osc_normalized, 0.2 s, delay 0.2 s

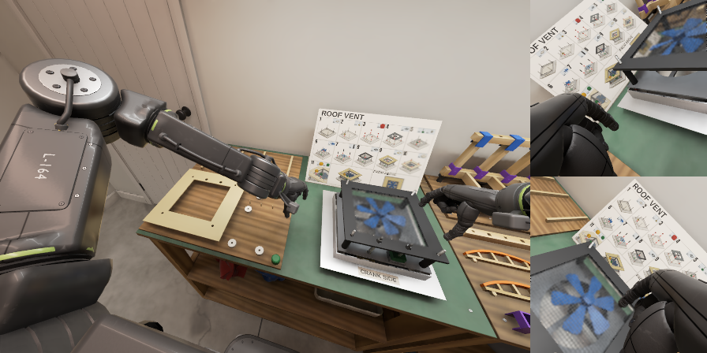R 439 -273 219, 1 5 -100, 96 26 3, 46, tips 13 -1 104, 13 79 106, 5 37 62, -8 34 56, -17 33 50. L 459 18 141, 2 -14 -99, -87 48 -9, 47, tips 13 1 104, 13 -79 105, 6 -37 62, -8 -34 55, -18 -33 50. Base. Camera 134 21 542, 71 19 -68, 26 -97 0

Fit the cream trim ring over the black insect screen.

[0.000, 0.006, 0.006, 0.000, 0.000, 0.000, -0.15, 0.000, 0.000, 0.000, 0.000, 0.000, 0.000, 0.000, 0.000, 0.000, 0.000, 0.000, 0.000, 0.000, 0.000, 0.000, 0.032, 0.235, -0.034, 0.035, -0.016, -0.266, -0.15, 0.000, 0.000, 0.000, 0.000, 0.000, 0.000, 0.000, 0.000, 0.000, 0.000, 0.000, 0.000, 0.000, 0.000, 0.000, 0.000, 0.000, 0.000]
